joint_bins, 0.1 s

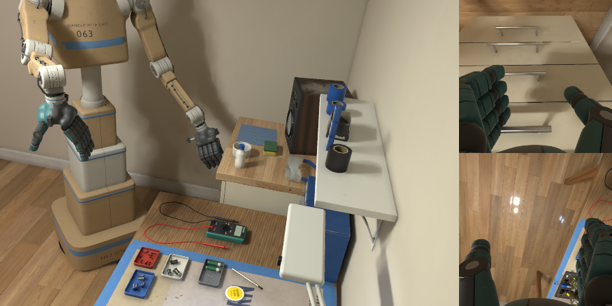R joints 65 25 35 21 -102 -60, 702 -342 1130, -1 0 -100, 54 84 0, 156, tips 0 -96 181, 43 93 184, 14 93 184, -14 93 184, -43 93 184. L joints 4 19 58 -8 -41 -36, 455 513 722, 36 38 -85, -71 70 1, 101, tips 0 65 181, 43 -61 183, 14 -61 183, -14 -61 183, -43 -61 183. Torso joints 709. Camera 2114 -657 1973, -69 51 -52, 55 83 9

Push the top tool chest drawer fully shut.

128 128 128 128 128 128 255 128 128 128 128 128 128 128 128 128 128 128 128 128 128 128 129 129 126 129 129 128 164 128 128 128 128 128 128 128 128 128 128 128 128 128 128 128 128
